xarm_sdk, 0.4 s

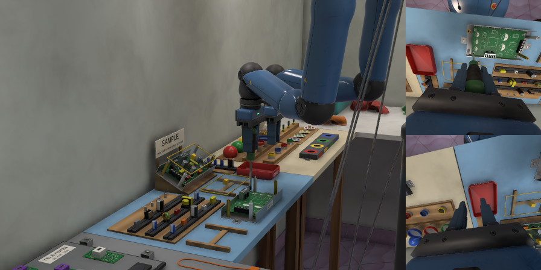R 422 -230 125, 0 0 -100, -10 100 0, 32. L 393 12 161, 0 0 -100, 1 100 0, 30. Base. Camera -392 1637 650, 49 -84 -24, -86 -50 -1
right.set_servo_cartesian([422.0, -230.1, 124.6, -179.9, 0.0, -174.5])
right.set_gripper_position(293)
left.set_servo_cartesian([392.6, 12.1, 160.9, -179.8, -0.1, 179.4])
left.set_gripper_position(275)
base.move(0.0, 0.0, 0.0)

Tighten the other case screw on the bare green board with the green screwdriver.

right.set_servo_cartesian([422.3, -230.3, 124.5, -179.9, 0.0, -174.5])
left.set_servo_cartesian([392.1, 11.6, 158.6, -180.0, 0.2, 128.5])
left.set_gripper_position(0)
base.move(0.0, 0.1, 0.0)
